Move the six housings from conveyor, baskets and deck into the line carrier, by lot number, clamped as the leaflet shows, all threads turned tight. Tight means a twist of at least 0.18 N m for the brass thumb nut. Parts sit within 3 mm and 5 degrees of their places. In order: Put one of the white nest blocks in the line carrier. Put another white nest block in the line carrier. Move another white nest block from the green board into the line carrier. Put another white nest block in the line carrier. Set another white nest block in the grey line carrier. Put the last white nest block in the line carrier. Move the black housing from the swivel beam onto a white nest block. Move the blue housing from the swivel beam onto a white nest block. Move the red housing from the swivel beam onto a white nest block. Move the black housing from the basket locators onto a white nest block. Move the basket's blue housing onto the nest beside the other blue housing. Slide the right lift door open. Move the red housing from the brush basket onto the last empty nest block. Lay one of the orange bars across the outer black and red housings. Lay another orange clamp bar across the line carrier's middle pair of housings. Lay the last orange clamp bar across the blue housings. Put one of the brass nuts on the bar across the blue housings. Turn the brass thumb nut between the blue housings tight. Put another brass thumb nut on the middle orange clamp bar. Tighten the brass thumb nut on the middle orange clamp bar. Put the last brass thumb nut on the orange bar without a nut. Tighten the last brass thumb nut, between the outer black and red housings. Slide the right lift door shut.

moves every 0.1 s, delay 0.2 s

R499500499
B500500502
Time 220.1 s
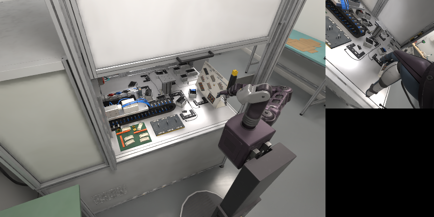C543 R616735524500600500452500588080t513490603i518589604m503590605r489590602l476588586e685676470

R499499499 B500501507
B501502513
B501502520
B501503527
B501504534
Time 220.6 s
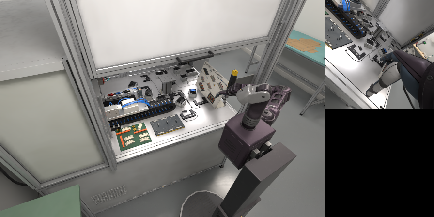C543 R612735524500600500450500586080t513490603i518589604m503590605r489590602l476588586e680676473

B502504540
B502505546
B503506552
B503506557
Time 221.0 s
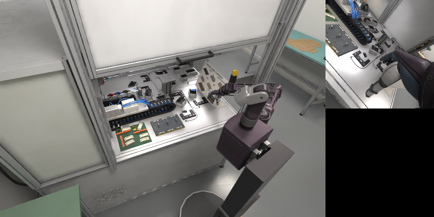C543 R594735523500600500441500580080t513490603i518589604m503590605r489590602l476588586e667676481

B502507561
B502507565
B503508570
B503508573
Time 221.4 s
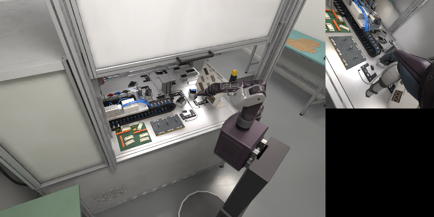C543 R566735519500600500427500569080t513490603i518589604m503590605r489590602l476588586e644676490

B503509577
B503509579
B504509582
B504509582
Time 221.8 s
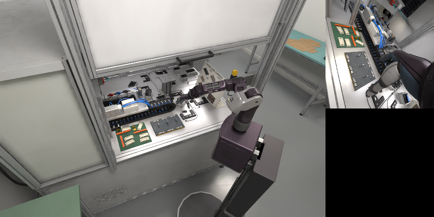C543 R531735506500600500414500550080t513490603i518589604m503590605r489590602l476588586e613676496

B503509584
B503510585
B504510584
B504509582
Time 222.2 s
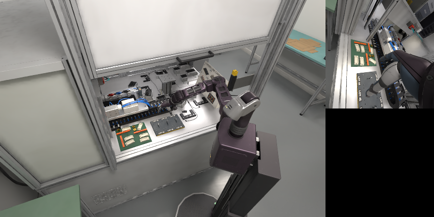C543 R497735483500600500404500527080t513490603i518589604m503590605r489590602l476588586e579676493

B503509581
B503509580
B503508576
B503508574
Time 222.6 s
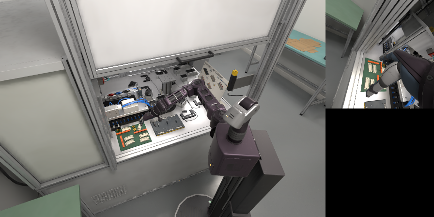C543 R473735456500600500400500505080t513490603i518589604m503590605r489590602l476588586e555676486

B503508571
B503508567
B503507562
B502506557
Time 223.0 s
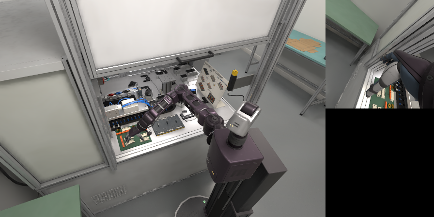C543 R454735420500600500402500480080t513490603i518589604m503590605r489590602l476588586e522676468

B502506552
B502505545
B502504539
B501504534
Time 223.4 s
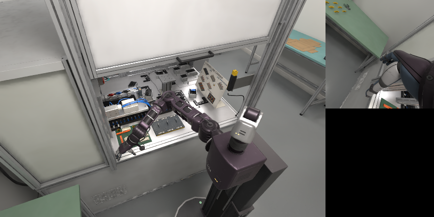C543 R446735394500600500407500463080t513490603i518589604m503590605r489590602l476588586e507676453

B501503528
B501502522
B501502515
B500501507
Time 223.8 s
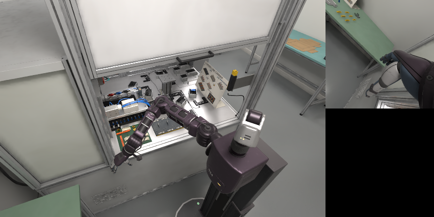C543 R444735379500600500411500455080t513490603i518589604m503590605r489590602l476588586e500676446

hold
hold
hold
hold
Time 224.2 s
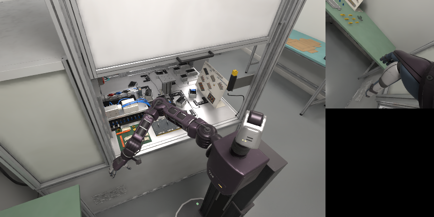C543 R444735375500600500412500453080t513490603i518589604m503590605r489590602l476588586e498676443

hold
hold
R501502499
R501507500e501507501
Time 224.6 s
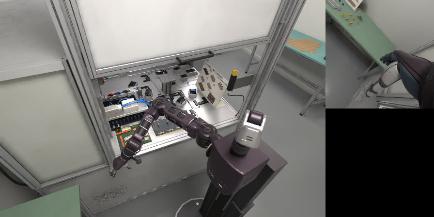C543 R444735375500600500412500453080t513490603i518589604m503590605r489590602l476588586e498676443

R501512500e501513501
R501517499e501518501
R501521499e500520500
R501526499e499522499
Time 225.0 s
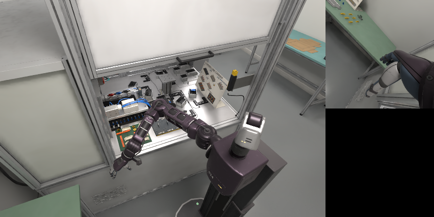C543 R444739375500600500412500453080t513490603i518589604m503590605r489590602l476588586e498679443

R501526499e500523500
R501523499e500523500
R501522499e501523501
R501522499e501523501
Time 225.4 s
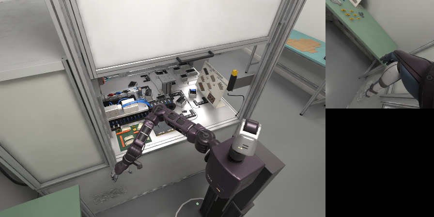C543 R444750375500600500412500453080t513490603i518589604m503590605r489590602l476588586e498690443

R501521499e501522501
R501519499e500520501
R501520499e501521501
R501521499e501523501
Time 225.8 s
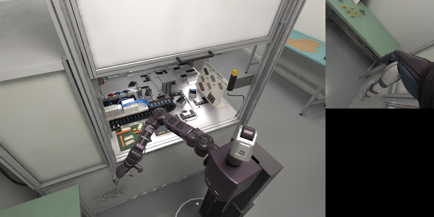C543 R444758375500600500412500453080t513490603i518589604m503590605r489590602l476588586e498696443

R501522500e501523501
R501521500e501521501
R501520499e500520500
R501519499e500520500
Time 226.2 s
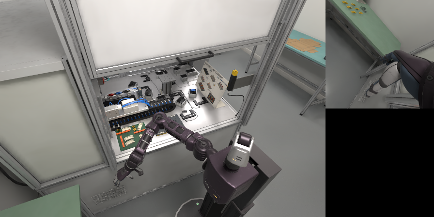C543 R444768375500600500412500453080t513490603i518589604m503590605r489590602l476588586e498707443

R500520499e500521500
R501522499e500522500
R501522499e500522500
R501522499e501523501
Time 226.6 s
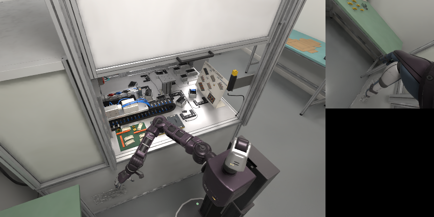C543 R444775375500600500412500453080t513490603i518589604m503590605r489590602l476588586e498713443

R501521499e501523501
R501521500e501522501
R501520500e501520501
R501520499e500520500
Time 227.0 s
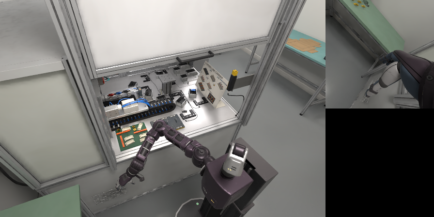C543 R444785375500600500412500453080t513490603i518589604m503590605r489590602l476588586e498725443

R500518499e500519500
R500514499e501518501
R501509499e501515501
hold
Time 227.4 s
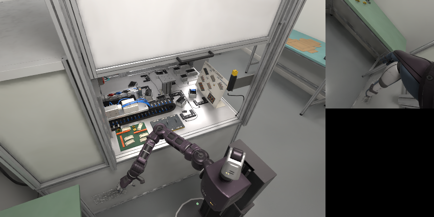C543 R444792375500600500412500453080t513490603i518589604m503590605r489590602l476588586e498731443

R501501499
hold
hold
hold
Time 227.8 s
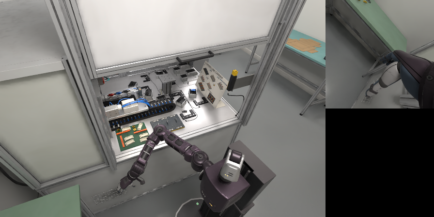C543 R444794375500600500412500453080t513490603i518589604m503590605r489590602l476588586e498735443

hold
R501499497499500500500
R502499491497499500500
R504497481493497500500
R506495471488495500500e498508497
R509493462483494500500e497513495
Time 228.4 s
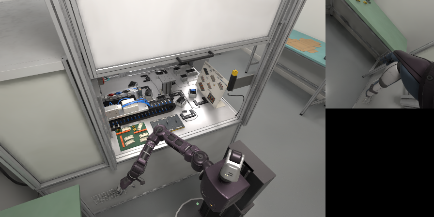C543 R444793373500600497412499452080t513490603i518589604m503590605r489590602l476588586e498735442

R512491456480494499500e496515494
R515487452476493498500e497518494
R518482450472493497500e498521494
R519478454470494496500e501523496
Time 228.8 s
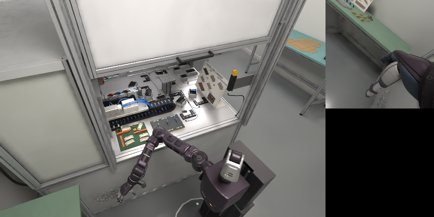C543 R447791359501597477416489447080t513490603i518589604m503590605r489590602l476588586e496739440

R519474459469495496500e503524497
R518472467469496495500e505524498
R516470475469497495500e508526499
R513470484471499495500e510525501
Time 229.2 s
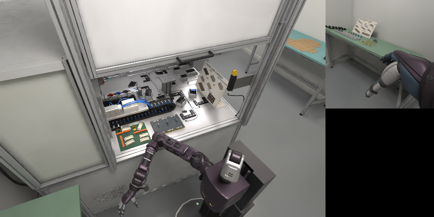C543 R455780337510577437420469449080t513490603i518589604m503590605r489590602l476588586e496750438

R509471492473500495500e511522502
R506475498477501496500e511519502
R504479502481501497500e511516503
R503485503486501497500
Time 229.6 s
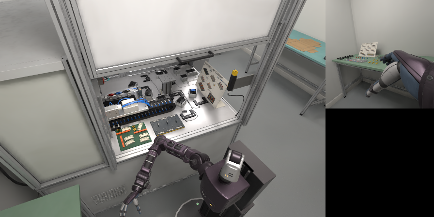C543 R459769331515550415418458460080t513490603i518589604m503590605r489590602l476588586e499757438

R501490503491501498500
R501495501
R501498500498500500500
hold
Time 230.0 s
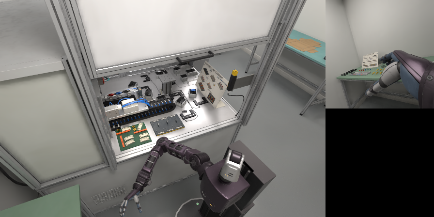C543 R460761333515530406416454471080t513490603i518589604m503590605r489590602l476588586e503763439

hold
hold
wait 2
R502500498
hold
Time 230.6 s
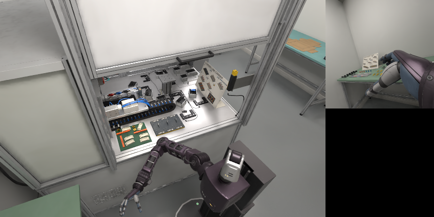C543 R460761333515529406416454472080t513490603i518589604m503590605r489590602l476588586e503763439

R502500498
hold
hold
R501499501
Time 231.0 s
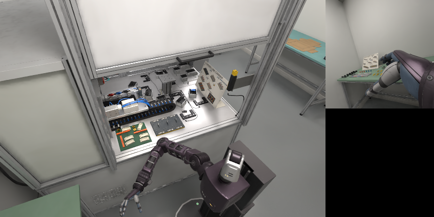C543 R460761332515529406416454472080t513490603i518589604m503590605r489590602l476588586e503764439

R501494509497502501500
R501488519493504502500
R501482530489506502500
R501477538486507503500
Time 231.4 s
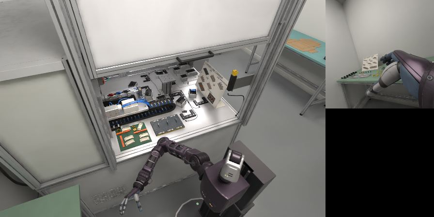C543 R460759336513526404416451476080t513490603i518589604m503590605r489590602l476588586e506764441

R501474543484509503500
R502473545483509504500
R501473546482509504500
R501472546482509504500
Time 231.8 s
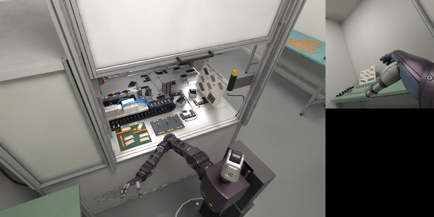C543 R460750351502509400416446493080t513490603i518589604m503590605r489590602l476588586e515765447

R500472546482510503500
R500472546482510503500
R500472546482510504500
R500472546482509504500
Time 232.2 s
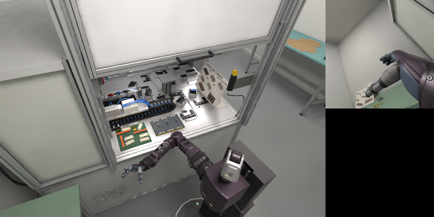C543 R460736372488482402421443521080t513490603i518589604m503590605r489590602l476588586e530767454

R500472545482509504500
R500473545482509504500
R500472546481510504500
R499473544482510503500
